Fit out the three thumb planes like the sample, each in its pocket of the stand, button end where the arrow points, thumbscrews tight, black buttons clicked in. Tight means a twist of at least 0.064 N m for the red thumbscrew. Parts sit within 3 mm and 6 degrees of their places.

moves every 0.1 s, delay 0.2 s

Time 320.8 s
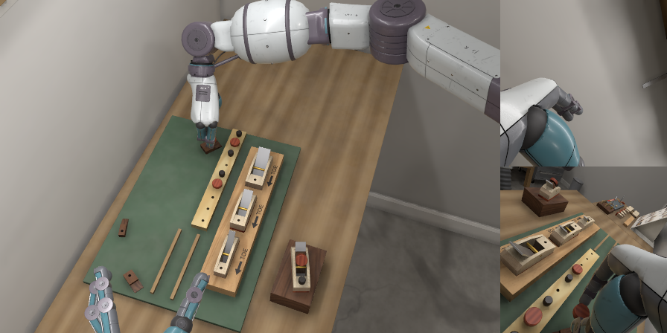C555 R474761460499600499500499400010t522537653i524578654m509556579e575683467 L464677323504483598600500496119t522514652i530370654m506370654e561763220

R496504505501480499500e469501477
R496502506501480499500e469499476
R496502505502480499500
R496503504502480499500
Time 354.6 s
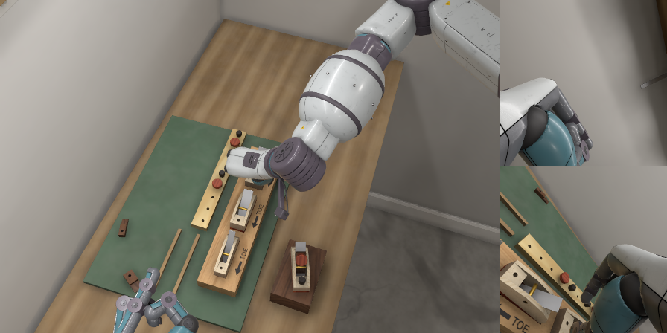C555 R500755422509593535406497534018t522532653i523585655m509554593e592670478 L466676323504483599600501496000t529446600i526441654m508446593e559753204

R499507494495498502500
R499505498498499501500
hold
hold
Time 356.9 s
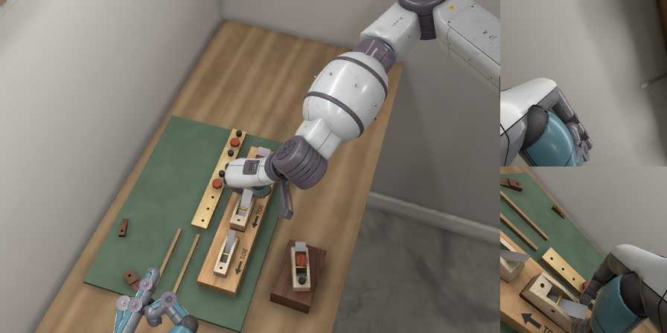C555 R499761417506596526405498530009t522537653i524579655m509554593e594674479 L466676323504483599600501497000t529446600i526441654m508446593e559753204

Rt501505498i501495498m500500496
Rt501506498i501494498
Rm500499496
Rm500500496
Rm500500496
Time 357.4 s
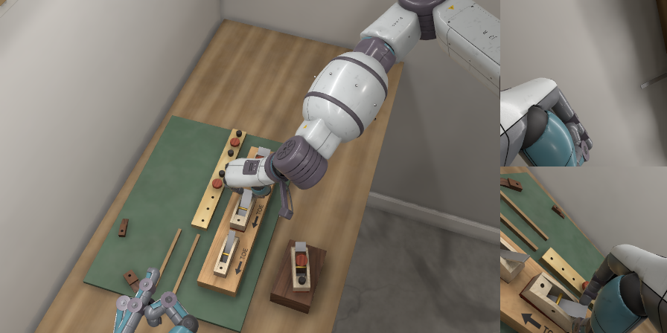C555 R499761417506596526405498530008t522538652i524578654m509554589e594674479 L466676323504483599600501497000t529446600i526441654m508446593e559753204

Rm500500496
Rm500500496
hold
Rm500500496
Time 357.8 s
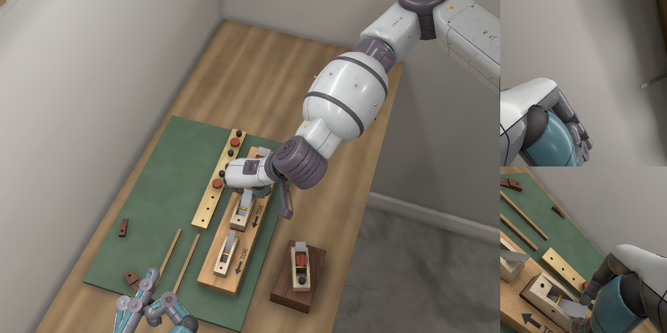C555 R499761417506596526405498530008t522538653i524577654m509554584e594674479 L466676323504483599600501497000t529446600i526441654m508446593e559753204

Rt501507499i501494499m500500496
R501499502m500501497
R501497503
R501497503i501492498m500501499
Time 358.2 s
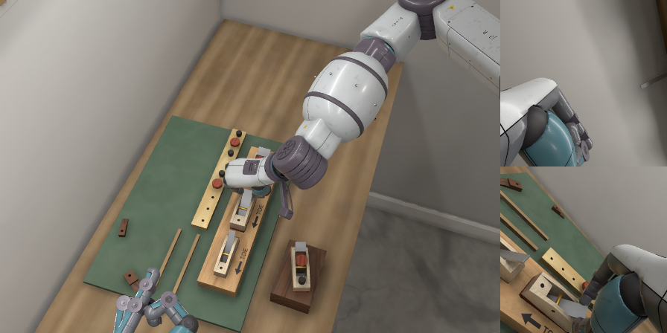C555 R499761417506596526405498530008t522538653i524578655m509554580e594674479 L466676323504483599600501497000t529446600i526441654m508446593e559753204

R501497503
R501497503
R501498503
R502499503
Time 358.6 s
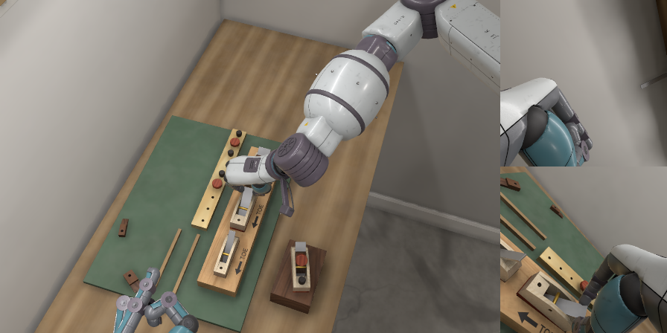C555 R499760419506596526405498530008t522538653i524577655m509556579e596673479 L466676323504483599600501496000t529446600i526441654m508446593e559753204

R502500502501500499500
R500500500503501499500e492496497
R498501497504501498500
R498501496505501497500
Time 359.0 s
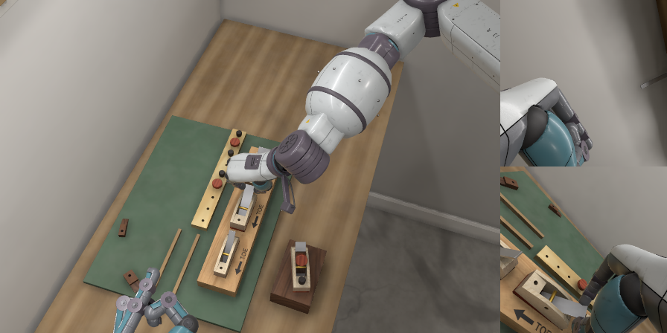C555 R500759420507596527405498530008t522538653i524577655m509556579e595672479 L466676323504483599600501496000t529446600i526441654m508446593e559753204

R499502497t500508498
hold
hold
hold
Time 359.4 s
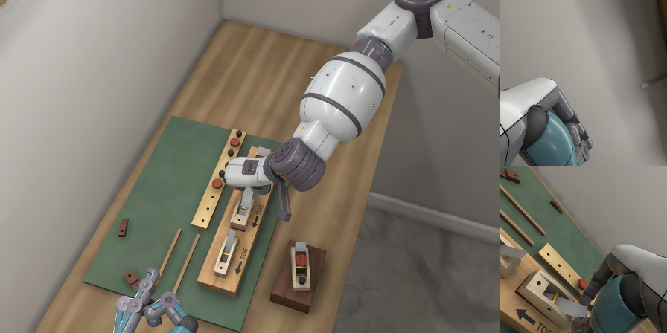C555 R499760419510594532405499531008t522538653i524577655m509556579e591672477 L465676323504483598600501497000t529446600i526441654m508446593e559753204

hold
R500499501t501511497i502489497
R501498503t501512497i502488497
R501497504
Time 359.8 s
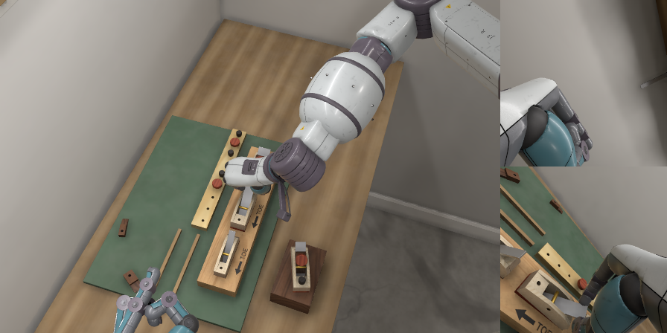C555 R500760419510594532405499531008t522538653i524577655m509556579e591672478 L466676323504483599600501497000t529446600i526441654m508446593e559753204

R502497504t501512497
R501497503
R501497503
R501497503
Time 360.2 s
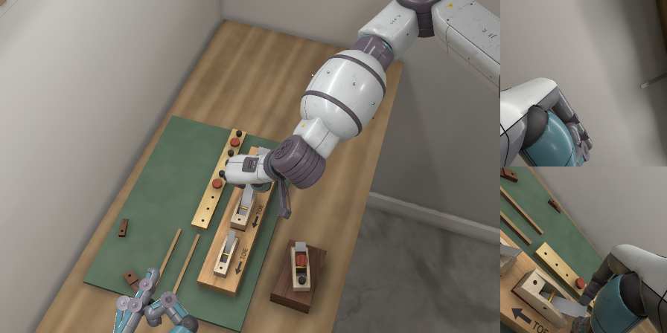C555 R500758421510594532405499531007t522539653i524577655m509556579e593671478 L466676323504483599600501496000t529446600i526441654m508446593e559752204

R501498503
R501499502
hold
hold
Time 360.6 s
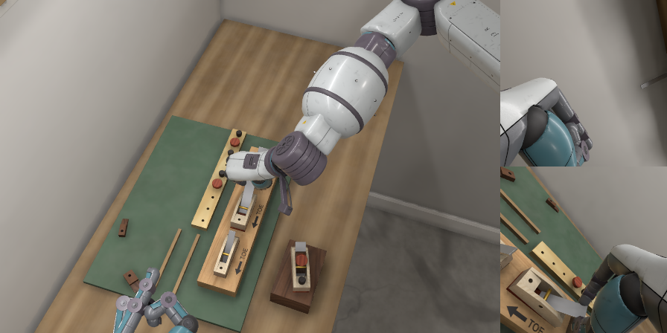C555 R500758421510594532405499531007t522539653i524577655m509556579e594671479 L466676323504483599600501496000t529446600i526441654m508446593e559752204

hold
R499500497505500498500
R498500494510501498500
R498501493508501498500
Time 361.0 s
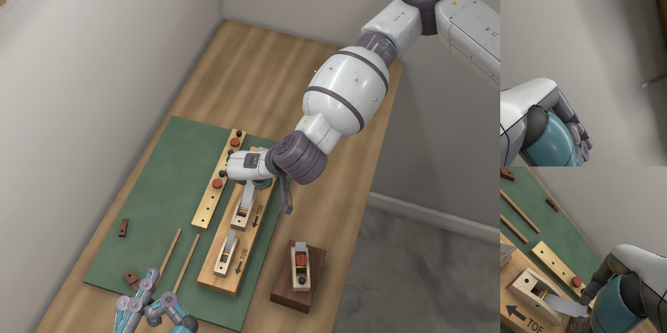C555 R501758422510594532405499531007t522539653i524577655m509556579e593671478 L466676323504483599600501496000t529446600i526441654m508446593e559752204

R498503495
R499503497
R500503498
R500503498t502512497i502487496
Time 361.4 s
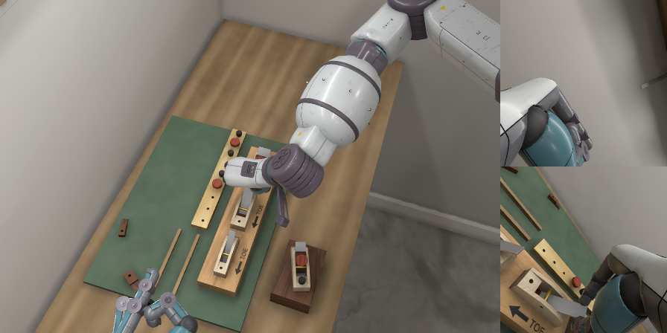C555 R500758419512591540405499532007t522539653i524577655m509556579e587672476 L465676323504483598600501496000t529446600i526441654m508446593e559752204

R499503497e496498499
hold
hold
hold
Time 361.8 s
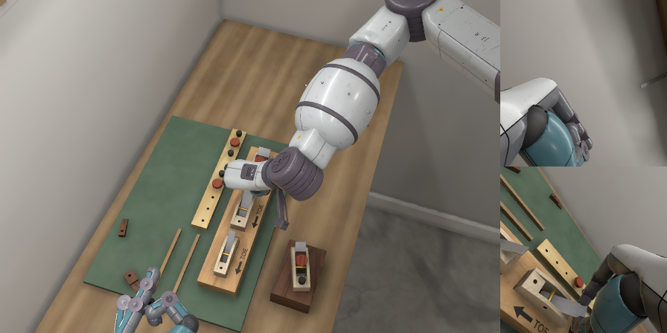C555 R500759419512591540405499532007t522539653i524577655m509556579e585672475 L466676323504483599600501497000t529446600i526441654m508446593e559753204

hold
R500500500t501509498i501491498
Rt500503499i500497499
Rt500499500i500501500
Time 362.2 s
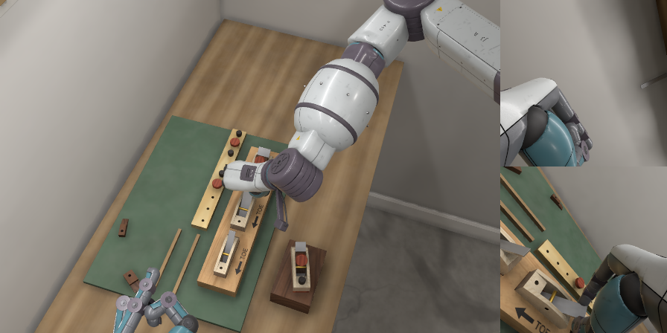C555 R500759419512591540405499532008t522539653i524577655m509556579e585672475 L466676323504483599600501496000t529446600i526441654m508446593e559753204

hold
Rt500499500i500501500
hold
Rt500497500i500503500
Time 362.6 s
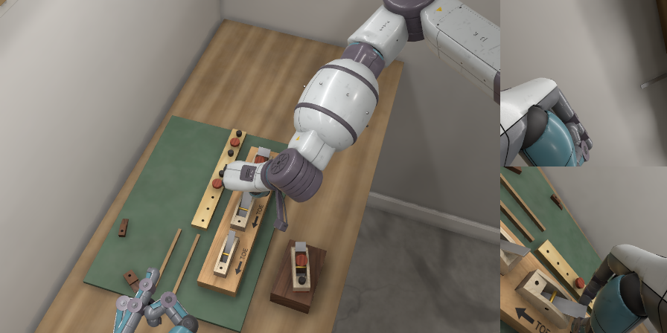C555 R500759418512591540405499532010t522537653i524579655m509556579e585672475 L466676323504483599600501497000t529446600i526441654m508446593e559753204

Rt500494500i499506500m500499504
Rt500495500i499505500m500500507
Rm499501509
Rm499500508
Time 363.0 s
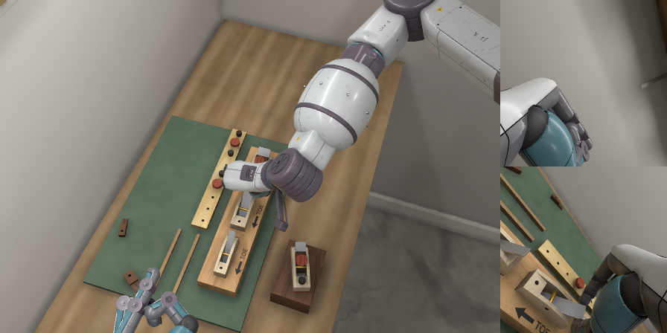C555 R500759419512591540405499532016t522533653i523583655m509555580e585672475 L466676323504483599600501497000t529446600i526441654m508446593e559753204

Rm500499506
Rm500499505
hold
hold
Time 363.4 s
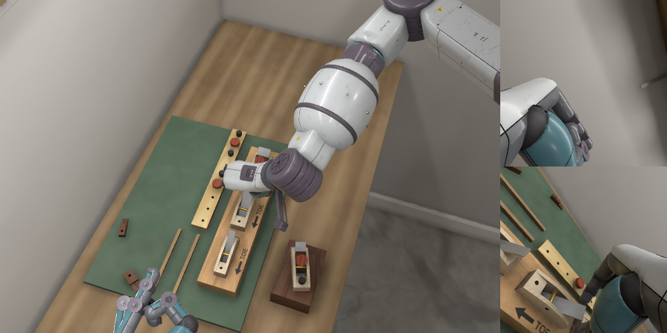C555 R500759419512591540405499532018t522531653i523585655m509554591e585672475 L466676323504483599600501497000t529446600i526441654m508446593e559753204

R500497500t499497500i499503500m500500501
R500493500t500494500i499506499
R498488501499500501500t500490500i499509499
R496485503497500501500t500491500i499509500
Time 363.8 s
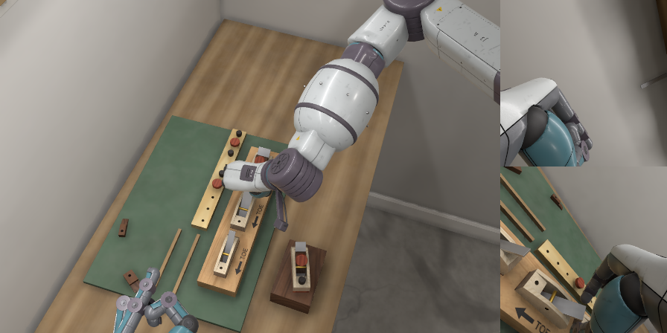C555 R500759419512591540405499532020t521530653i523586655m509554593e586671475 L466676323504483599600501497000t529446600i526441654m508446593e559753204

R490483508493499502500
R483484513490499503500
R477490518486500504500e523494510
R474498520484500505500e523499509
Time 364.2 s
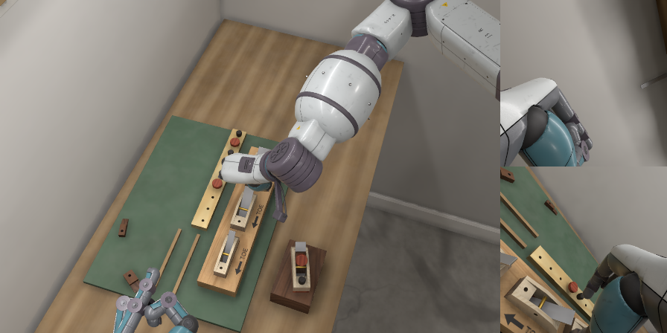C555 R497752420510593534405499531034t521521653i521596655m509554593e591669478 L466676323504483598600501496000t529446600i526441654m508446593e559753204

R473510521483499506500e521506508
R476522520484499505500
R479530517486500505500
R483530513489500504500
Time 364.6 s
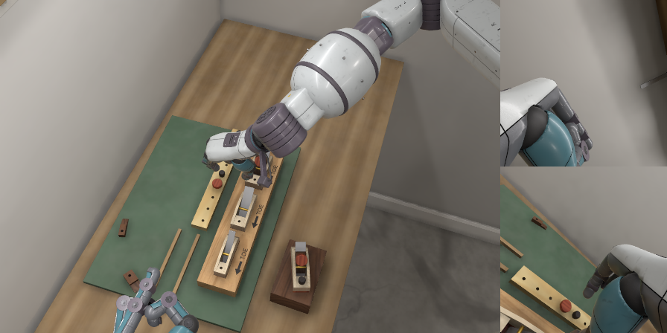C555 R486754427504599514405500531035t521520653i521596655m509554593e598670481 L466676323504483599600501497000t529446600i526441654m508446593e559753204

R490526508493500503500
R496518504
R499508501499500502500
hold
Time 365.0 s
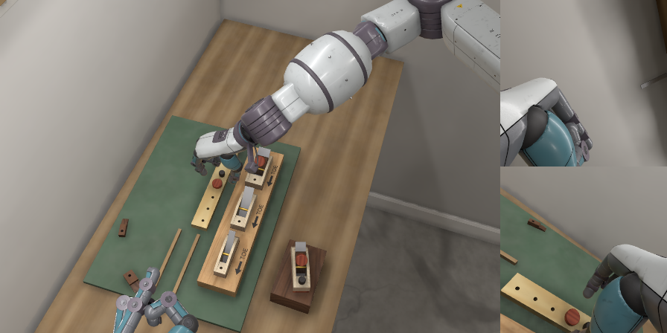C555 R479764431501600500405500531035t521520653i521596655m509554593e600676481 L466676323504483599600501497000t529446600i526441654m508446593e559753204

hold
R500504500t500504500i500498500
R499509500t500507500i500494500e497500498
R499511499e496501498
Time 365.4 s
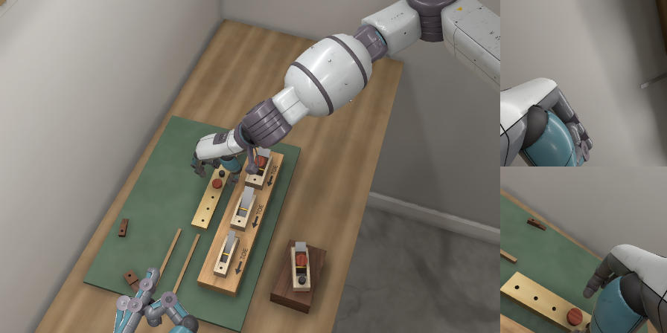C555 R480766431499600500405499531035t521520653i521596655m509554593e600677481 L466676323504483599600501497000t529446600i526441654m508446593e559753204

R499508499i501494500
R501509500500500499500t500503500i501494500
R500505501t500503500i501494500
Rt500503500i500494500
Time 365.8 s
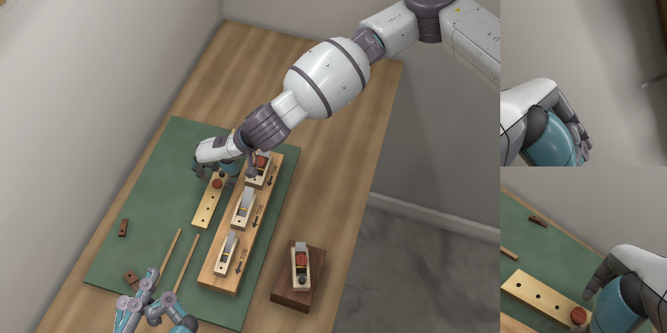C555 R479770431500600500405500531025t521527653i522589655m509554593e599678480 L466676323504483599600501496000t529446600i526441654m508446593e559753204

Rt500504500i500494500
Rt500504500i501494500
Rt500504500i501494500
Rt500504500i501494500
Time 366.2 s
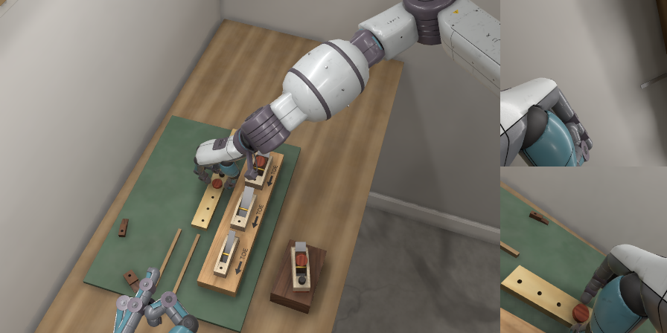C555 R479771431500600500405500531018t521530653i523582655m509554593e599678480 L466676323504483599600501497000t529446600i526441654m508446593e559753204

Rt500504500i501494500
Rt499500500i500499500
Rt500505499i500494498m500500499
Rt501510497i501489496m500499496
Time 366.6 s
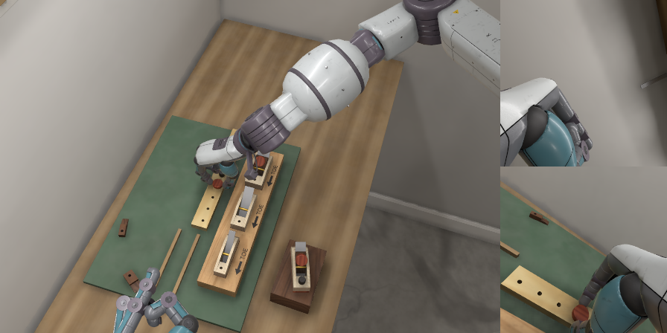C555 R479771431500600500405500531012t522534654i524577656m509554593e599678480 L466676323504483599600501497000t529446600i526441654m508446593e559753204

Rt501515496i502486495
Rm500500496
Rt501514497i502486496m500500496
Rm500500496
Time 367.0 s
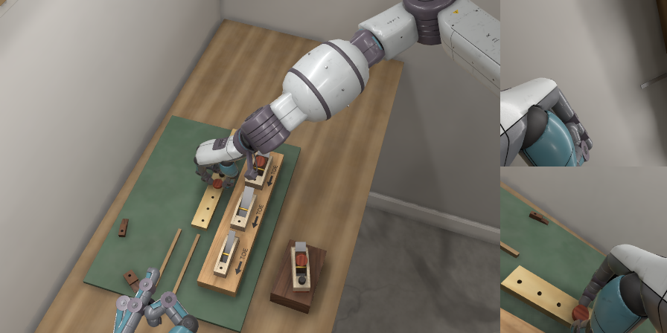C555 R479771431500600500405500531010t521535653i524576655m509554589e599678480 L466676323504483599600501497000t529446600i526441654m508446593e559753204

Rm500500496
R500498500
R500496500m500500496
R500492500
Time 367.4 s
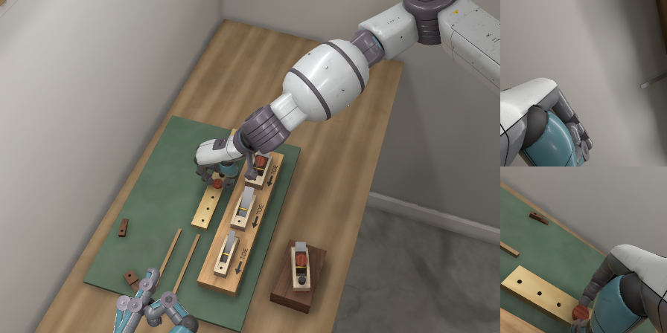C555 R479771431500600500405500531010t521535653i524576655m509554585e599678480 L466676323504483599600501497000t529446600i526441654m508446593e559753204

R500489500m500500496
R500485500
R499483499
R496480494500497500500m500502499
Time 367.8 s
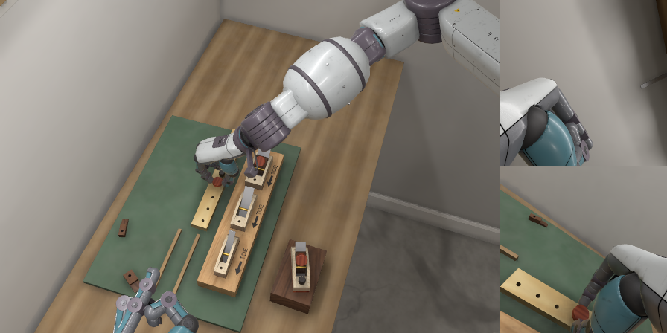C555 R479767431500600500405500531010t521535653i524576655m509554580e599676480 L466676323504483599600501496000t529446600i526441654m508446593e559753204

R491480488500494500500
R481483477500490500500e481489494
R473487468500485500500e471490489
R467491460500482500500e464493486
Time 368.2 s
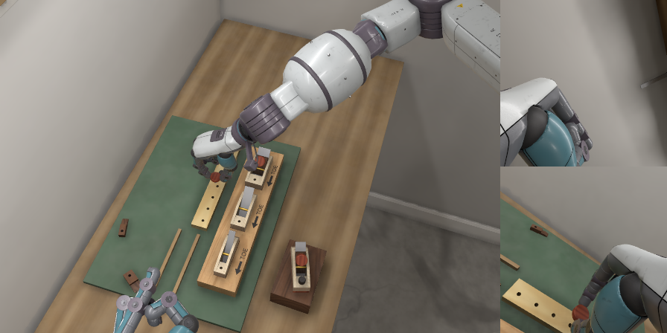C555 R477759428500600500403500526011t521535653i524576655m509556579e596673480 L466676323504483599600501496000t529446600i526441654m508446593e559753204

R466495458500481500500e462496483
R466499457499480500500e461497480
R465498457499480500500e461496478
R466501457499480500500e460499475
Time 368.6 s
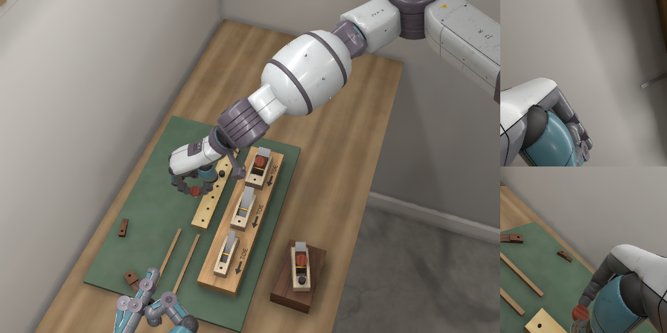C555 R464757412500600501400500500011t521535653i524576655m509556579e581670473 L465676323503483599600501497000t529446600i526441654m508446593e559753205

R466504457500480500500e461502473
R465504458500480501500e461502471
R466507457499481501500e461506468
R466512457499481501500e463513465
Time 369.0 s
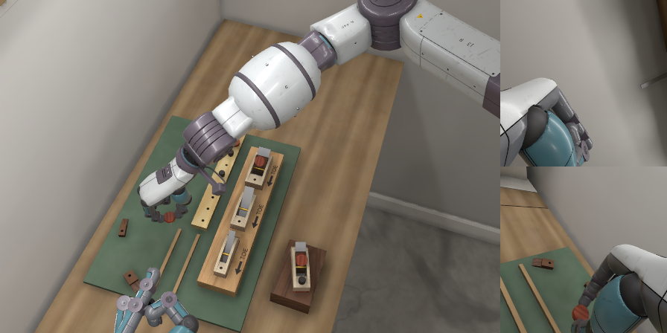C555 R449756394500600501404500472011t521535653i524576655m509556579e564670461 L466676323504483598600501497000t529446600i526441654m508446593e559753205

R466511458500481501500
R471515464500483501500
R478518471500487500500
R487515484500492501500
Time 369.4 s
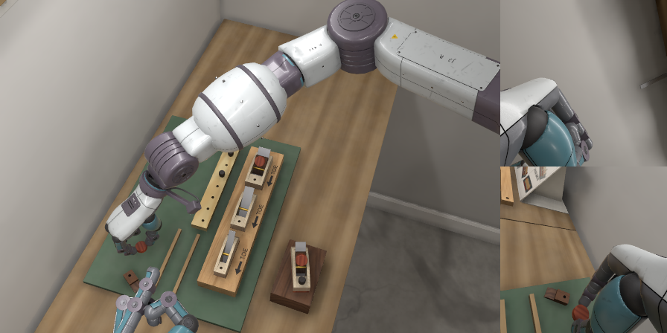C555 R435761376500600500415500447011t521535653i524576655m509556579e549677446 L466676323504483599600501497000t529446600i526441654m508446593e559753204

R494510493
R499506499
hold
hold
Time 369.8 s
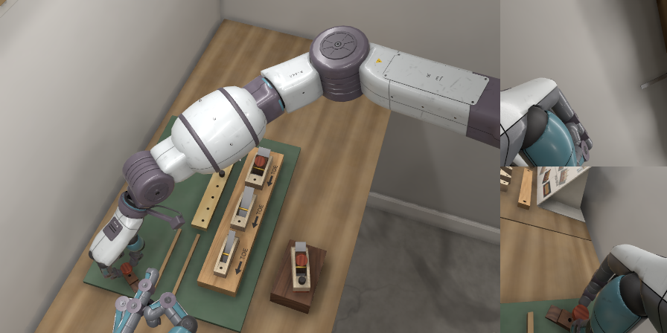C555 R431767370500600501421500439011t521535653i524576655m509556579e546682440 L465676323504483599600501496000t529446600i526441654m508446593e559752204

hold
hold
R501502500
R501503500499500500500
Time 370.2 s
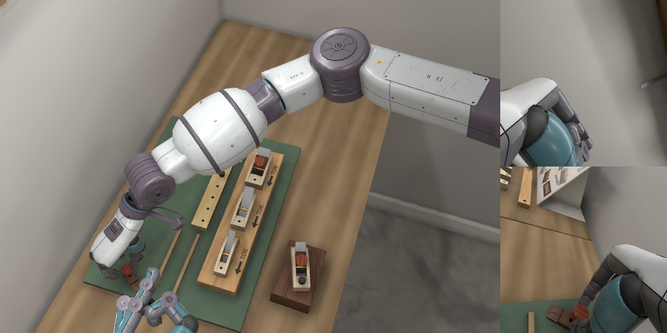C555 R431767370499600500421500439011t521535653i524576655m509556579e546682440 L466676323504483599600501497000t529446600i526441654m508446593e559752204

R501504500
R500504501
R500504500e499499499
R500505500
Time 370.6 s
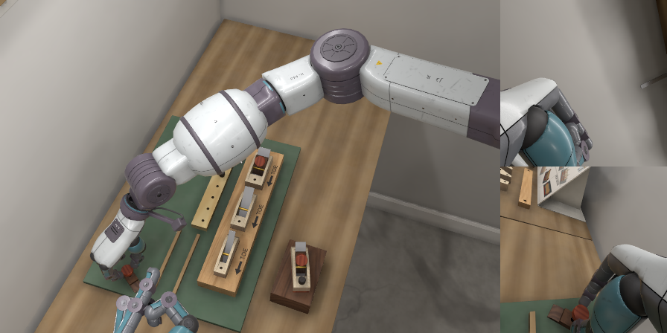C555 R431768370499600500421499439011t521535653i524576655m509556579e546683440 L466676323504483599600501497000t529446600i526441654m508446593e559752204

R500504500
R500505500
R500505500
R500505500
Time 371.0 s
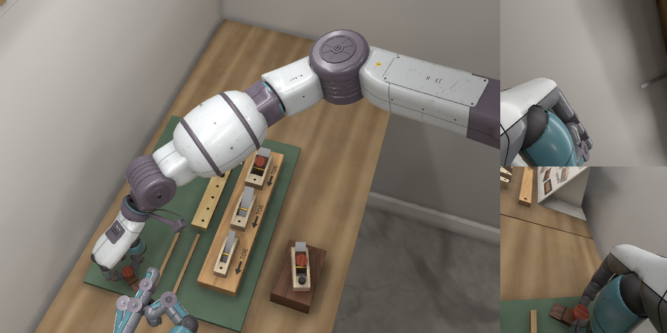C555 R431770370499600500421499439011t521535653i524576655m509556579e546684440 L466676323504483599600501497000t529446600i526441654m508446593e559753204

R500505500
R500506500
R500500500
Rt503513497
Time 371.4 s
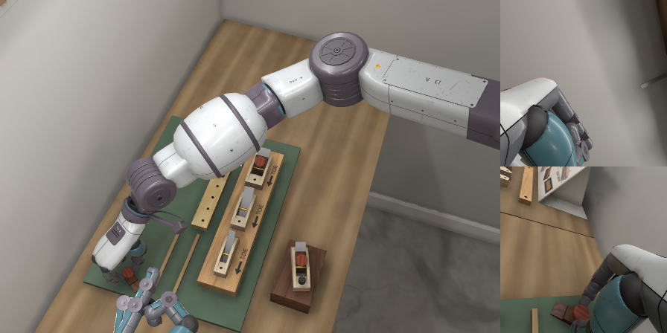C555 R431771370499600500421499439011t521535653i524576655m509556579e546685439 L466676323504483599600501497000t529446600i526441654m508446593e559752204

hold
hold
hold
hold
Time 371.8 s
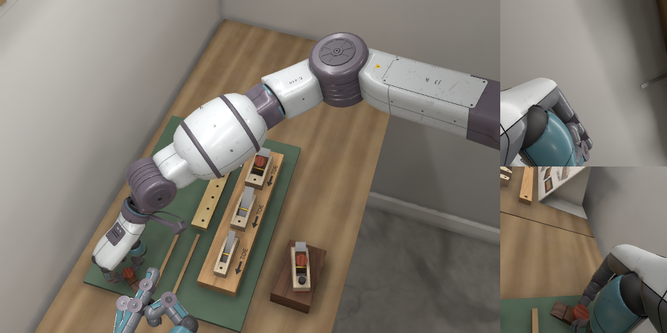C555 R431771370499600500421499439011t522535653i524576655m509556579e546685440 L466676323504483599600501496000t529446600i526441654m508446593e559753204

R500496500
R501492501
R503485503498501500500
R506480506497503500500
